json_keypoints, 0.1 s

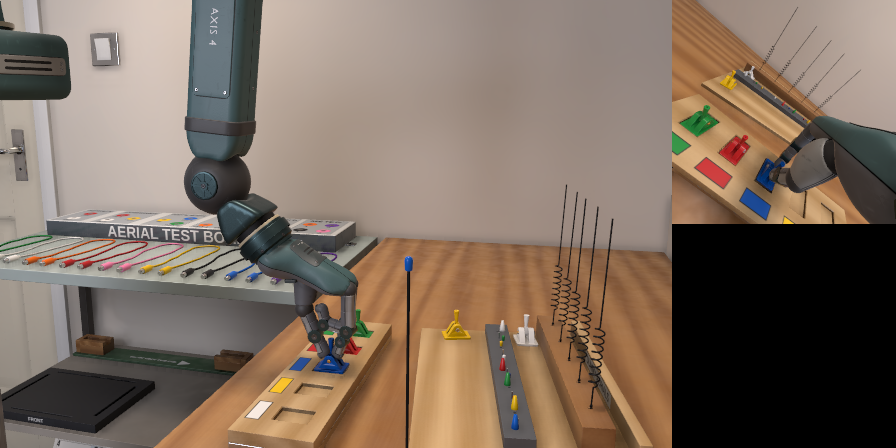R 152 -450 49, 7 -6 -100, 9 -99 6, 0, tips 15 38 124, 16 54 126, 7 44 68. Base. Camera -522 -756 342, 90 40 -19, 40 -92 -1
{"arm": {"points": [144.0, -443.2, 169.0, 151.0, -440.2, 48.9, 152.7, -460.1, 50.1], "thumb": [15.1, 37.7, 124.3], "index": [16.2, 54.4, 125.8], "middle": [6.5, 44.1, 67.6]}, "base": [0.0, 0.0, 0.000]}

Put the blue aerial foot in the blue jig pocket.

{"arm": {"points": [143.5, -443.1, 164.2, 150.9, -440.0, 44.1, 152.7, -459.9, 45.3], "thumb": [15.9, 44.0, 122.5], "index": [17.1, 48.4, 123.8], "middle": [6.5, 44.1, 67.4]}}
